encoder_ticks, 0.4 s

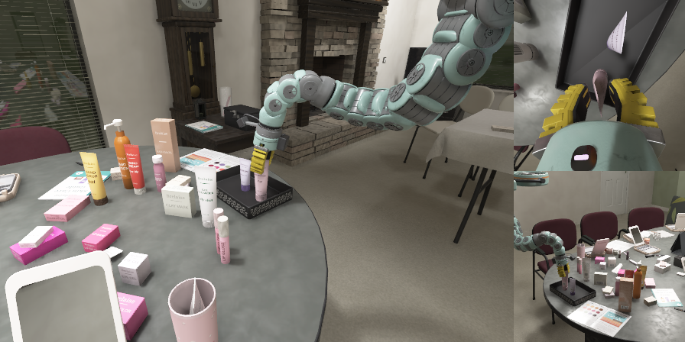R joints -49 8 30 22 57 -35 -161, 617 171 855, 18 10 -98, 47 -88 0, 30. Torso joints 610. Camera 69 641 1171, 70 -58 -42, -64 -77 -1
1492,2143,2395,2302,2694,1655,215,30,610

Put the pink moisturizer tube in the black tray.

1498,2146,2395,2305,2698,1651,219,31,610
